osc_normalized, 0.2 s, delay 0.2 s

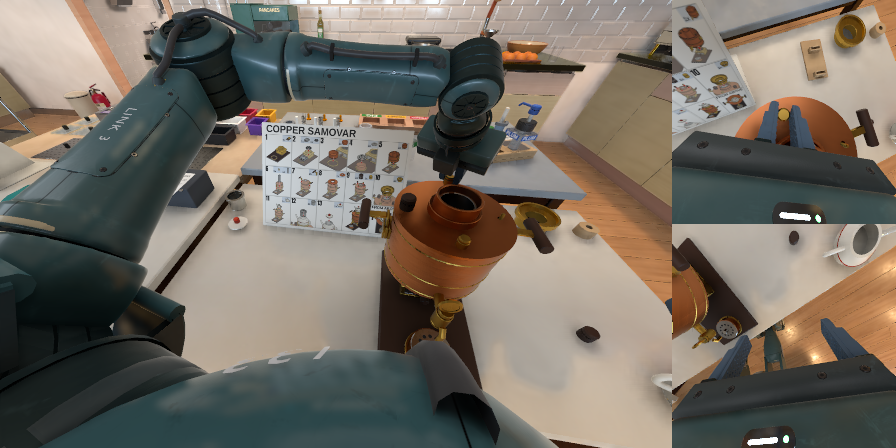R 330 -320 282, 0 1 -100, -13 -99 -1, 98. L 537 -37 267, 52 -18 -84, -33 -94 0, 17. Base. Head 22 45. Camera 105 30 505, 66 26 -70, 37 -93 0

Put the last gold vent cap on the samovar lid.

[0.000, 0.000, 0.000, 0.000, 0.000, 0.000, -0.78, -0.004, -0.001, -0.018, 0.000, 0.000, 0.000, 0.86, 0.000, 0.000, 0.000, 0.000, 0.000]
